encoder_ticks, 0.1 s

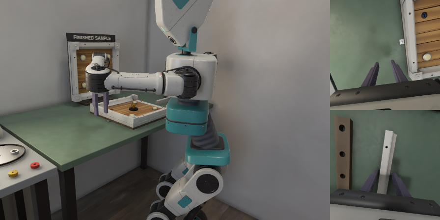R joints 77 115 -88 101 -86 80 104, 219 -624 23, 0 0 -100, 87 -49 0, 53. L joints 90 18 -82 89 -90 98 -140, 466 41 94, 0 0 -100, -52 -85 0, 45. Torso joints 283. Base. Camera 0 1104 476, 13 -94 -30, -99 -15 6
2925,3360,1051,3193,1069,2958,3235,53,3075,2251,1114,3061,1025,3159,451,45,283,0,0,2048

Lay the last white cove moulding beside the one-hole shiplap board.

2921,3357,1038,3192,1067,2939,3236,53,3075,2251,1114,3061,1025,3159,451,45,283,0,0,2048
